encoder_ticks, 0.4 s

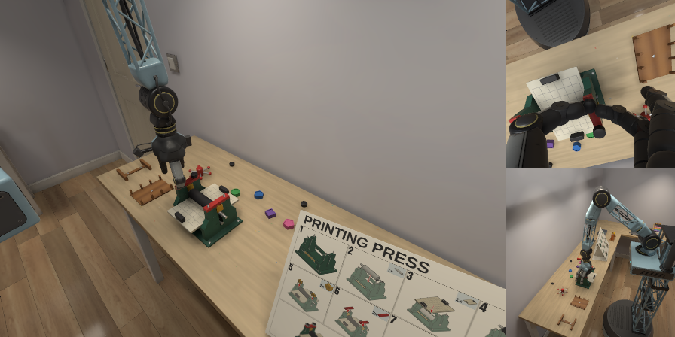R joints -13 48 -3 127 26 6 -76, 536 88 144, -1 0 -100, 48 88 0, 16, tips 0 -22 158, 30 95 176, 0 17 160, -30 99 175. Torso joints 750. Base. Camera 148 -519 640, 66 50 -56, 58 -81 -3
1895,2590,2008,3492,2348,2121,1180,16,0,-22,158,30,95,176,0,17,160,-30,99,175,750,0,0,2048

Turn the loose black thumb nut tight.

1836,2595,1941,3492,2648,2153,1505,1,0,-14,154,30,95,176,0,6,154,-30,96,176,750,0,0,2048
